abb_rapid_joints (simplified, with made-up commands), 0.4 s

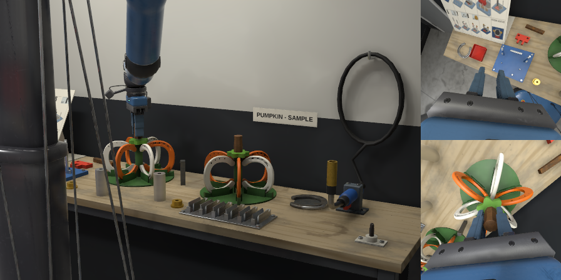R joints -32 36 53 -1 -89 79, 562 83 158, 2 -1 -100, 74 68 1, 27. L joints 35 -11 142 0 -96 143, 373 417 320, 46 32 -83, 4 -94 -34, 28. Torso joints 845. Base. Camera -1178 -846 544, 91 35 -21, 36 -93 -1
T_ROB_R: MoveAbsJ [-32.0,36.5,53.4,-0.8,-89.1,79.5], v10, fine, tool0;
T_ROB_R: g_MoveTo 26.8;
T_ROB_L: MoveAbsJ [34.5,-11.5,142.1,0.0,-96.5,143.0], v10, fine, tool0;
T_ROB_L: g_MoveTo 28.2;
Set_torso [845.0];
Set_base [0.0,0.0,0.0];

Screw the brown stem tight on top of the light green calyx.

T_ROB_R: MoveAbsJ [-31.8,35.5,55.1,-0.3,-89.0,128.2], v20, fine, tool0;
T_ROB_R: g_MoveTo 0.5;
T_ROB_L: MoveAbsJ [34.5,-11.6,142.3,-0.1,-96.5,143.1], v10, fine, tool0;
Set_base [0.0,-0.1,0.0];
